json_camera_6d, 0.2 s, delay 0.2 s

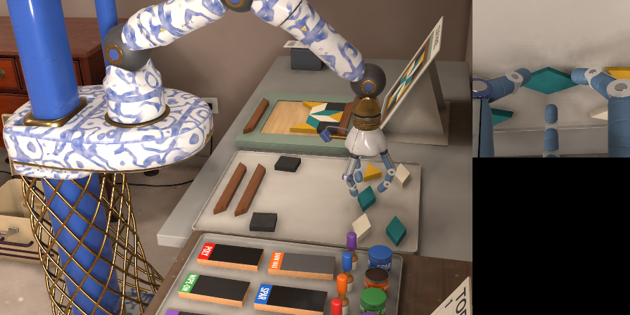R 293 61 1453, 7 88 47, 75 -35 56, 55, tips 0 -36 147, 31 18 147, -31 18 147. Base. Camera 1594, -7 -88 -46
{"arm": {"position": [0.293, 0.061, 1.453], "rotation": [-0.654, -0.315, 0.687, 0.753, -0.353, 0.555], "gripper": 0.055, "thumb": [0.000, -0.036, 0.147], "index": [0.031, 0.018, 0.147], "middle": [-0.031, 0.018, 0.147]}, "base": [0.000, 0.000, 0.000]}

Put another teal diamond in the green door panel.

{"arm": {"position": [0.294, 0.064, 1.449], "rotation": [-0.649, -0.311, 0.694, 0.758, -0.345, 0.553], "gripper": 0.055, "thumb": [0.000, -0.035, 0.147], "index": [0.030, 0.017, 0.147], "middle": [-0.030, 0.017, 0.146]}, "base": [0.000, 0.000, 0.000]}
